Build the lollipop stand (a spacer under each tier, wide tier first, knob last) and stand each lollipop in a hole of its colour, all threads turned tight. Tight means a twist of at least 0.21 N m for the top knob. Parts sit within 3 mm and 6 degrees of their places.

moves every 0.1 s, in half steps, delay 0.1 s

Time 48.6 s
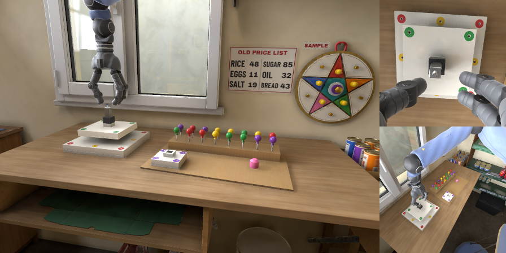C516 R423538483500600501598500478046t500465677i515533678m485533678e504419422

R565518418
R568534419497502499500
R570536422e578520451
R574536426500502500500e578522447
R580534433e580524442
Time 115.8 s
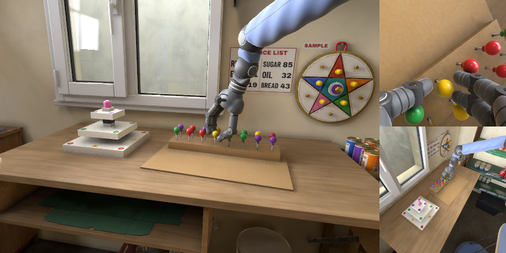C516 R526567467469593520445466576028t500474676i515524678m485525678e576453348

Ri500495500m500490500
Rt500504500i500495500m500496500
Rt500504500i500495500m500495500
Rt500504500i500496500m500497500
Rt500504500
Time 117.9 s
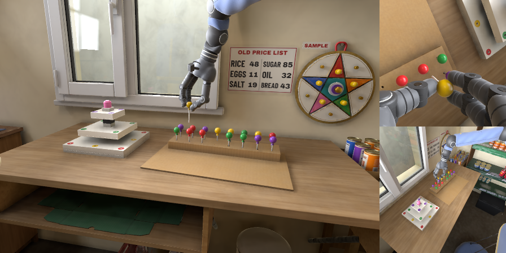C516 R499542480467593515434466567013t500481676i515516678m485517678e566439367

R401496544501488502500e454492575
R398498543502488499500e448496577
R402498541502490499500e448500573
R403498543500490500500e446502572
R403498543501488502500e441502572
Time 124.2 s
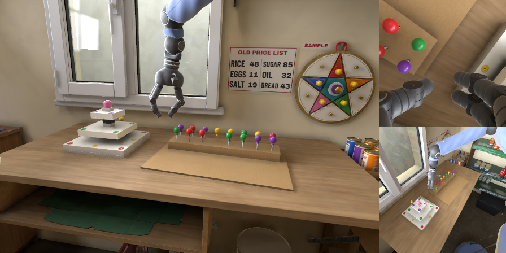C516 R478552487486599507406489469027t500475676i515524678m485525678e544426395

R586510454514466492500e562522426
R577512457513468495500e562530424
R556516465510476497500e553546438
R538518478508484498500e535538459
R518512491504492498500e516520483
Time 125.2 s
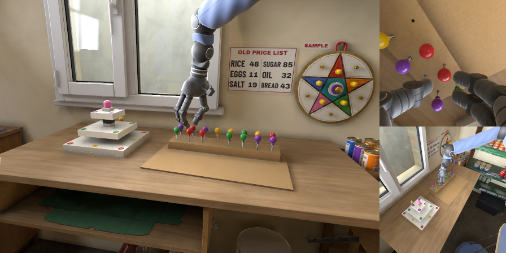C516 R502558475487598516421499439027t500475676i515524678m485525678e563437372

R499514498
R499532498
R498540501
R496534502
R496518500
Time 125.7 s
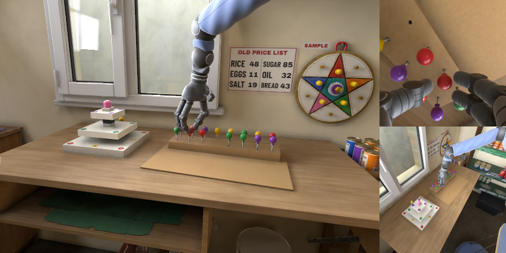C516 R502564475487598515421499439027t500475676i515524678m485525678e562440374

hold
hold
Rt500503500i500496500m500496500
Rt500504500i500495500m500495500
Ri500495500m500495500
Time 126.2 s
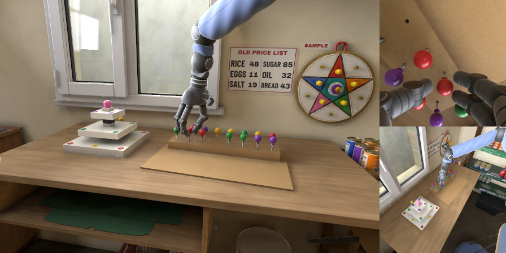C516 R502566476487598516421499439027t500475676i515524678m485524678e562441374

Rt500504500i500495500m500495500
Rt500504500i500495500m500495500
Rt500504500
Rt500501499i500499499m500499499
Rt500504498i500497498m500497498
Rt500508496i500494497m500494497
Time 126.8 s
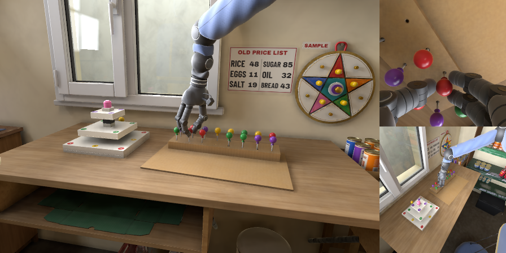C516 R502566476487598516421499439015t500480677i515518678m485518678e562441374

Ri500493498
R499492498t500508497m500494498
R499472498
R497450499
R495432498e501472488
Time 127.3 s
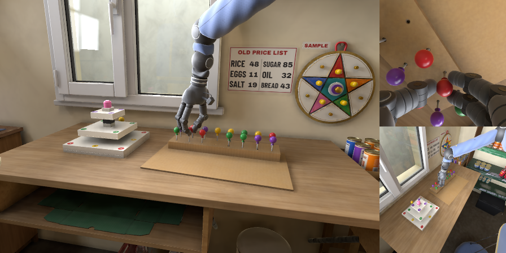C516 R502564476487598516421499439013t500481675i515517678m485517677e563440374

R489420501500502500500e494464494
R470412512500506500500e486460508
R446414522500510500500e475460525
R424432532499512498500e460466548
R404454537499512498500e451476565
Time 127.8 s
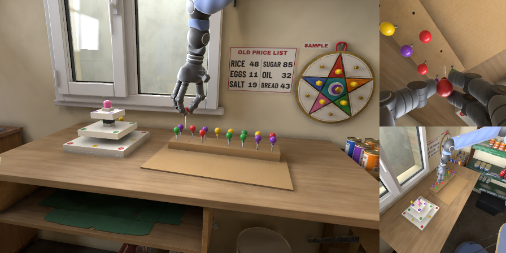C516 R496544478487598517418499442013t500481675i515516678m485517677e560430374

R397474541499510498500e444484573
R396486542500510500500e440492575
R393496541500512500500e438498576
R393500541501512502500e434502576
R394502543501510502500e432504572
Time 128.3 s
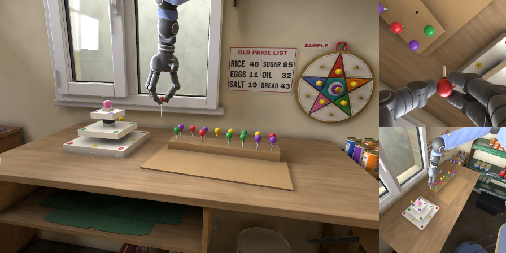C516 R470538489490598517413500451013t500481675i515516678m485517677e544425393

R396502542500510500500e428508573
R395504540500512500500e424510570
R393504541502512499500e420510567
R394504543503512501500e418512564
R396504542503510501500
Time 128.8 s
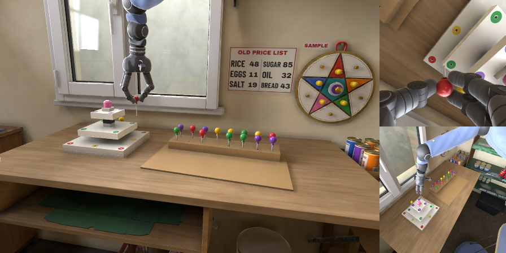C516 R442540501492598518408499461013t500481675i515516678m485517677e523425413

R396508539500510500500
R395510540500512500500
R395518540502512499500e404520554
R401528539502512499500e404524549
R410544535503510501500
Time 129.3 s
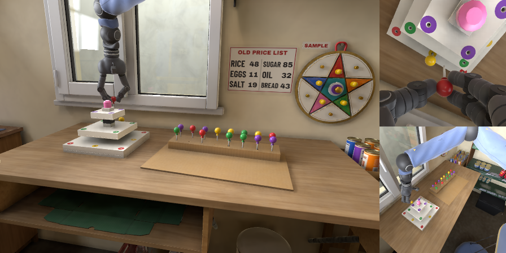C516 R415543513494598519404499471013t500481675i515516678m485517677e499429428

R426560528503510501500
R455560517502508499500
R480548506502506499500
R497526499
hold
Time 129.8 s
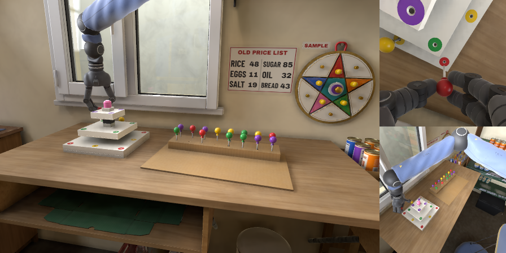C516 R399557520496598519402500479013t500481675i515516678m485517677e482439437

hold
hold
hold
R496502497
R496504497
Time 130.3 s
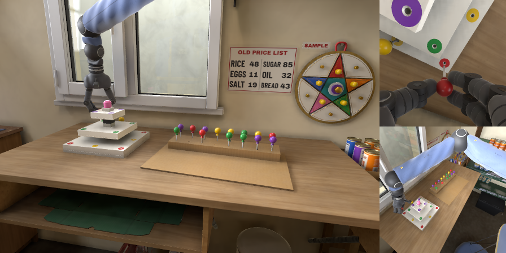C516 R399558520495598520402500479013t500481675i515516678m485517677e482440437

R497506495
R497506495
R496506497
R497506499
R497508499
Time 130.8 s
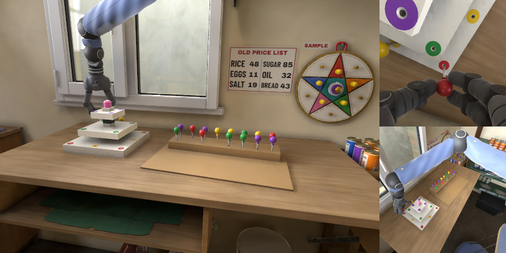C516 R399560520495598520402500479013t500481675i515516678m485517677e482442437

R498510496
R498510496e495506503
R497508499
R497506499
R498508496
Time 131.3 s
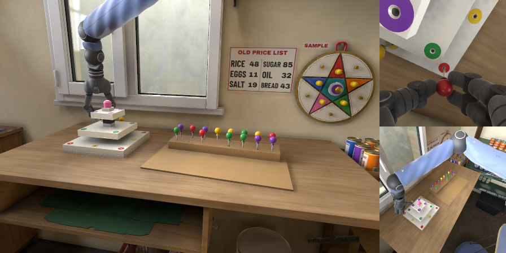C516 R399563520495598520402500479013t500481675i515516678m485517677e482442438

R499508498
R497508499
hold
hold
hold
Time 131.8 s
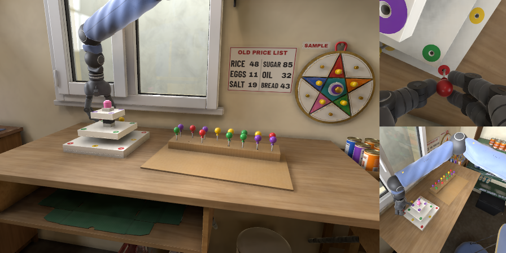C516 R399566520495598520402500479013t500481675i515516678m485517677e482444438

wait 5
Rt500504499i500496498m500497499
Rt500501500i500499500m500499500
Rt500499500i500501500m500501500
Rt500498500i500503500m500503500
Rt500498500
R499498498
hold
Ri500503500m500502500
R496488497t500499500
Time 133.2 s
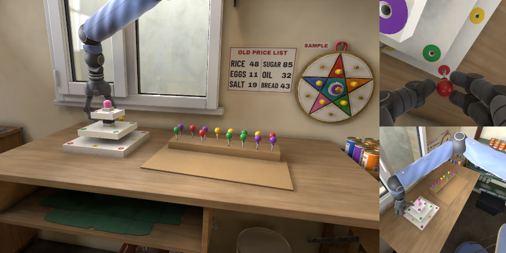C516 R399566520495598520402500479019t500478676i515519678m485520677e482444438

R496470497
R501446497t500498501
R507426496498502501500m500501501
R519418490496502500500t500497501i500503501m500503501
R546422480495504498500i500503500e532452479
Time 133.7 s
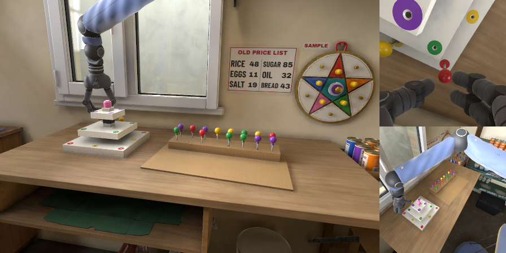C516 R399556519495598520402499480023t500476676i515522678m485522678e484439436

R568436470495504498500t500498500i500502500m500502500
R585454464495504498500
R592474460495504498500
R594488459495504498500e573490463
R594498459493504499500e572494461
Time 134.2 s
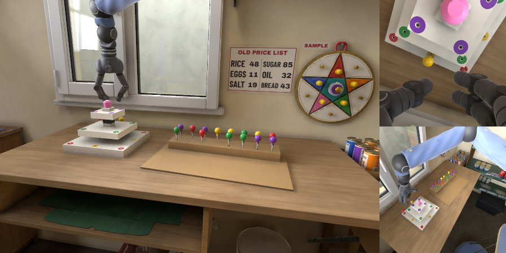C516 R418541511497599517401499483028t500474677i515524678m485524678e500429428

R596502458493504499500
R596504458495504498500
R596506460495504498500
R596506458495504498500e565504456
R596506458495504498500e562504455
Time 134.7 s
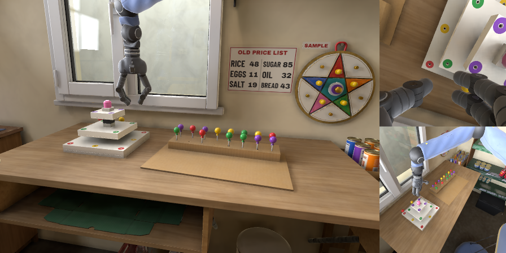C516 R445542501497599512401499487028t500474677i515524678m485524678e520429416

R596504458495504498500e561506454
R596506458495504498500e560510452
R596506460495504498500e556510452
R596506460495504498500e553508451
R596506458495504498500e552510449
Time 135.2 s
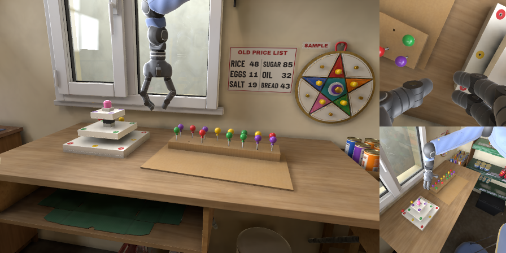C516 R471545490498600508400499490028t500474677i515524678m485524678e538429402

R594506459495504498500e551510448
R596508458495504498500e549510447
R596512458495504498500
R592518460495504498500
R587526463495504498500
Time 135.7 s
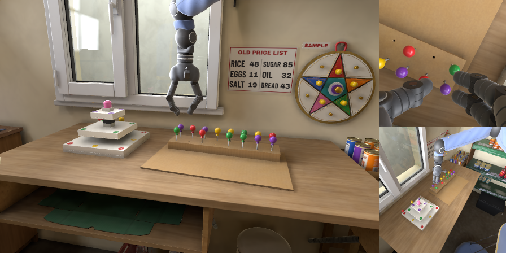C516 R498548479499600503400499494028t500474677i515524678m485524678e552431387

R573534468e528520467
R545536478497502499500
R521530489
hold
R499502498
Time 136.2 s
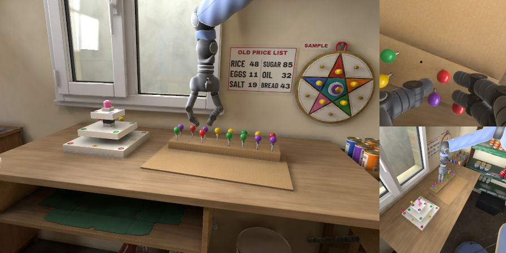C516 R514557472499600500400499496028t500474677i515524678m485524678e558436379

hold
hold
R498514496
R498530496
R496538497
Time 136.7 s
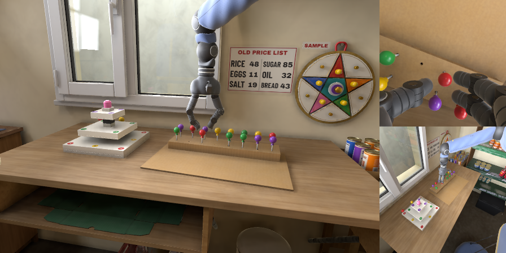C516 R514560472499600500400499496028t500474677i515524678m485524678e559437379

R497532499
R496518497
R496502497
hold
Rt500504500i500496500m500495500
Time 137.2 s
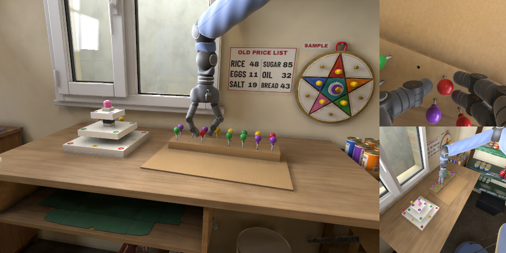C516 R514566472499600500400499496028t500474677i515524678m485524678e559441380

Rt500505500
Rt500505500i500495500m500495500
Rt500505500i500495500m500494500
Rt500505500i500495500
Rt500502500i500499500m500499500
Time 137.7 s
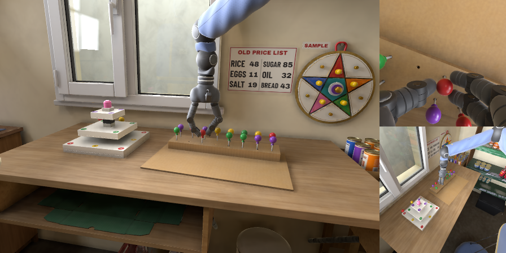C516 R514566472499600500400499496016t500480677i515519678m485518678e559441380

Rt500505498i500498499m500497498
Rt500508496i500495498m500494497
R499494498t500509496i500494497m500492497
R499476498t500509496i500492497m500491497
R496454497i500493498
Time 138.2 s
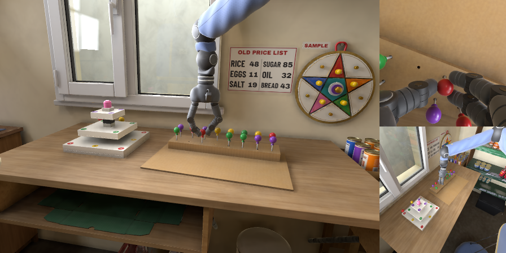C516 R514565472499600500400499496013t500482676i515518677m485518678e559441380

R488438495e497472495
R476434490499502498500e493468499
R445450477e491478505
R416472466498504501500e491490509
R400486458498504501500e487498518
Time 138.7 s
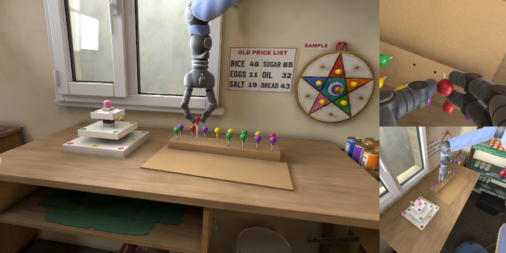C516 R506552468500600500400500497013t500482676i515518678m485517678e558434379

R398492457500504500500e484498522
R397496455500504500500e482498526
R398498457498504501500e481498528
R397498460498504501500e474502536
R395500465498504501500e470502541
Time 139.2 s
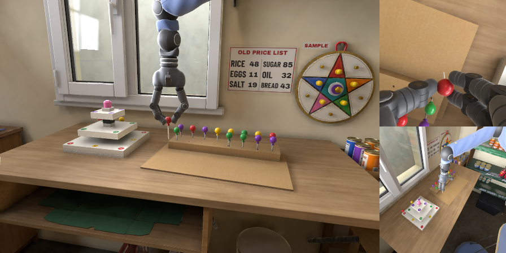C516 R480551457500600500400500501013t500482676i515518678m485517678e553432385

R392500472498504501500e461502550
R391500479498504501500e455502556
R390500486499504503500e445500559
R390500493499504503500
R389500500500504500500
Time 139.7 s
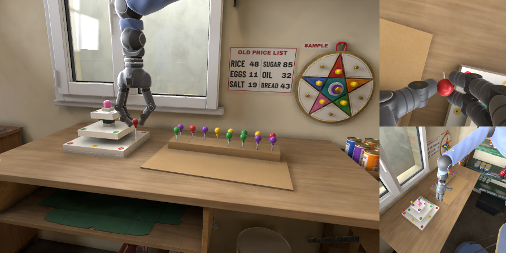C516 R452552452500600500400500505013t500482676i515518678m485517678e541431399

R391500508500504500500
R391500517e423506564
R392500523501504502500e418502559
R393500530501504502500e419508557
R395500533501504502500e407488552
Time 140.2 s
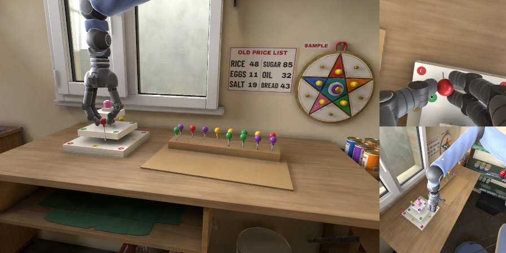C516 R423553456500600500400500509013t500482676i515518678m485517678e519431417

R398502534500504500500e398470547
R398504534500504500500e399486545
R401506535501504502500e411508541
R406510532501504502500
R433518522
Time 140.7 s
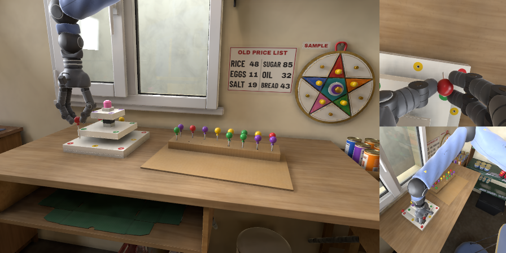C516 R396554466500600499401500513013t500482676i515518678m485517678e492428431

R459522513
R482514505503500501500
hold
hold
hold
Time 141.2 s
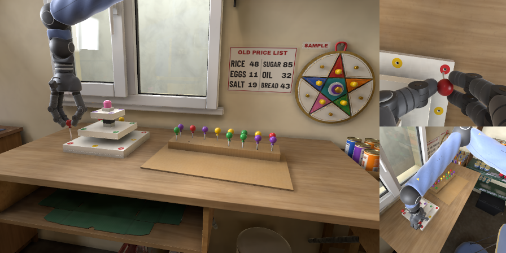C516 R388558469500600500401500514013t500482676i515518678m485517678e483432435

hold
R496500497
R494502494499500503500
R496504493
R496504493
R495506496501500502500
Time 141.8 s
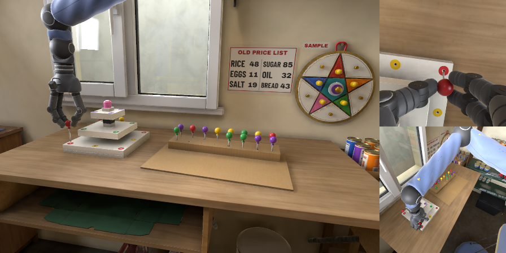C516 R388559468498600499401498514013t500482676i515518678m485517678e484433435

R496508497
R499510498
R496508497
R496508497
R497508499
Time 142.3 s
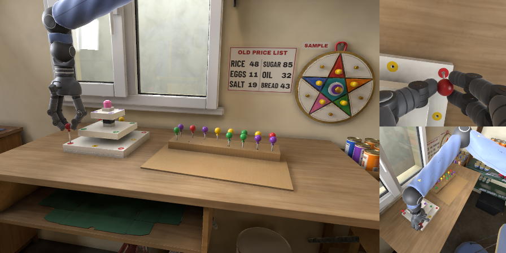C516 R388562468497600500401497514013t500482676i515518678m485517678e484435435

R499508498t500508497i500492497
R499508498
R497510499
R496508497
R496504497t500505498i500495498m500495498
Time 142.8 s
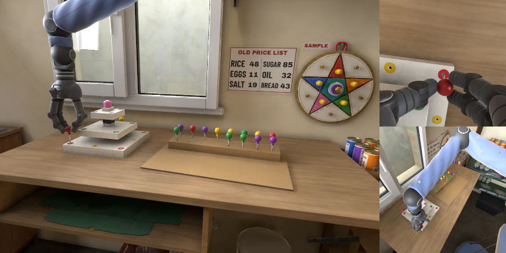C516 R388564468497600500401497514013t500482676i515517677m485517678e484437436

hold
hold
R499498498t500506499
hold
hold
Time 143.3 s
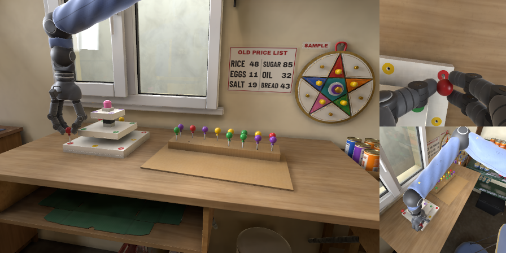C516 R388565468497600500401497514013t500481676i515517677m485517678e484438436

Rt500503499i500498499m500497499
Rt500500499i500499500m500499500
Rt500498500i500501500m500501500
Rt500497500i500503500m500503500
Rt500497500i500503500m500503500
hold
Rm500502500
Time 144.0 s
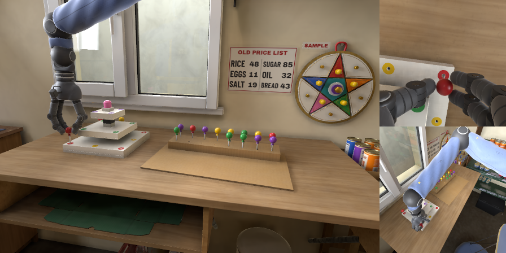C516 R388565468497600500401497514020t500478677i515520678m485520678e484438436

Rt500499500i500501500m500502500
R497486499i500501500e499490498
R497464499t500499500i500501500e502478495
R511450494500496500500i500501500e514468488
R537448489499490498500e536462478
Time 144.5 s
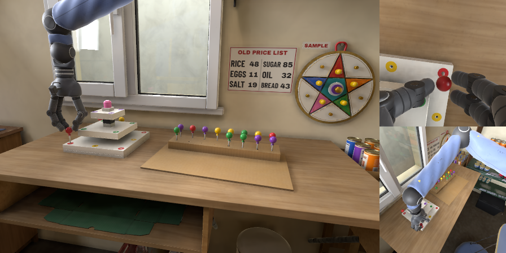C516 R388561468497600500401497513023t500476677i515522678m485522678e484435435

R566460483500484500500t500498500i500503500m500502500e563468469
R588474478500480500500e580478462
R600486474499478498500t500498500m500502500e587486458
R602492475499478498500e583488456
R600496476499478498500e584490453
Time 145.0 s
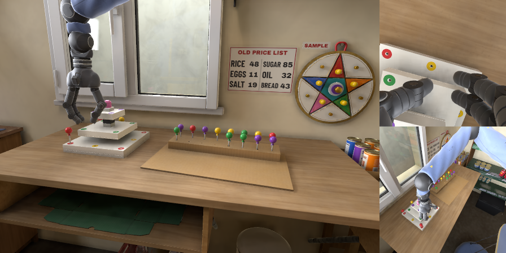C516 R409553463498600500400498497027t500474677i515524678m485524678e501427427

R601498478499478498500e585496450
R603498481499478498500e581496448
R604498487499476498500e577494445
R605496496500476500500e570496444
R605498505499478498500e565498447
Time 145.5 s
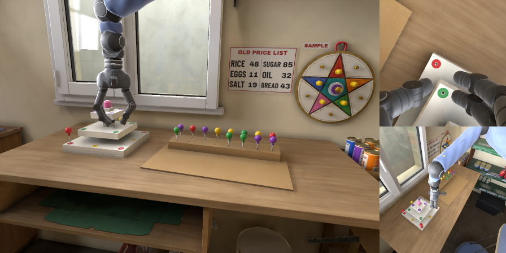C516 R438553458498600499403498475028t500474677i515525678m485524678e523424412

R603496515501478497500e558500451
R600498522501478497500e551502455
R599498529501478497500e544500459
R597498537502478499500e532502467
R595496547502478499500e524502476
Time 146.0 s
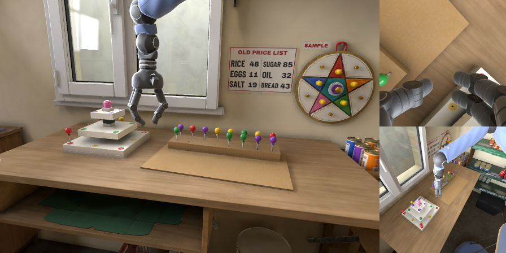C516 R466553464499600499410498456028t500474677i515525678m485524678e538423399

R591498551501478497500e515502485
R588498555501476497500e511510492
R586498556502476499500e518534495
R586502554502478499500e517536498
R586508551504480498500
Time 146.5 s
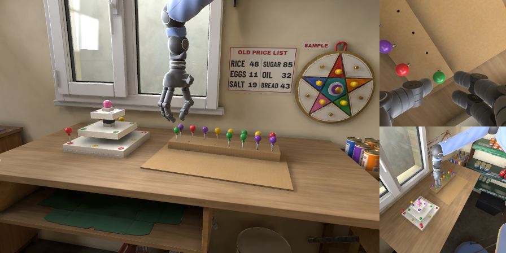C516 R490554479498600499422498437028t500474677i515525678m485524678e544426394

R570510546503482496500
R546514532501486497500
R523512517501492497500
R507504505
hold
